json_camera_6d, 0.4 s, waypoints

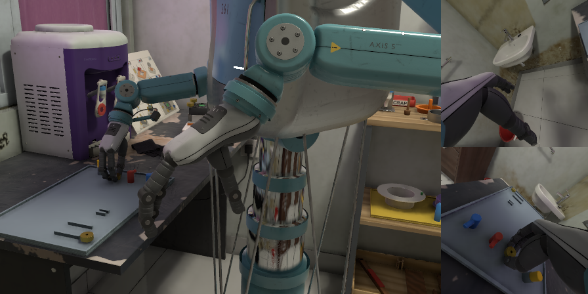R -281 73 1163, -2 95 31, -35 28 -89, 17, tips 15 30 124, 24 62 126, 7 62 125. L -31 81 533, -2 95 31, 90 -12 41, 96, tips 15 12 123, 21 -106 124, 4 -106 125. Base. Camera 1163, 2 -95 -31
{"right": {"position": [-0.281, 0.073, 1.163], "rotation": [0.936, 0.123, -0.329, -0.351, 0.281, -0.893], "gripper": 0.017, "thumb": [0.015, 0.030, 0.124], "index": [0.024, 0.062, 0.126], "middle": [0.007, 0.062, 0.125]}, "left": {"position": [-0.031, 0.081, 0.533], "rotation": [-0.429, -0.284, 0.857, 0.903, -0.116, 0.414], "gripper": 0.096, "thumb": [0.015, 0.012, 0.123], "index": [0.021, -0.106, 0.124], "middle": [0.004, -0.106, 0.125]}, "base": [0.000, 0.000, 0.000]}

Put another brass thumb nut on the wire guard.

{"right": {"position": [-0.281, 0.068, 1.162], "rotation": [0.936, 0.123, -0.329, -0.351, 0.282, -0.893], "gripper": 0.003, "thumb": [0.016, 0.040, 0.122], "index": [0.023, 0.055, 0.124], "middle": [0.007, 0.057, 0.123]}, "left": {"position": [-0.031, 0.081, 0.533], "rotation": [-0.429, -0.284, 0.857, 0.903, -0.116, 0.413], "gripper": 0.096, "thumb": [0.015, 0.012, 0.123], "index": [0.021, -0.106, 0.124], "middle": [0.004, -0.106, 0.125]}, "base": [0.000, 0.000, 0.000]}
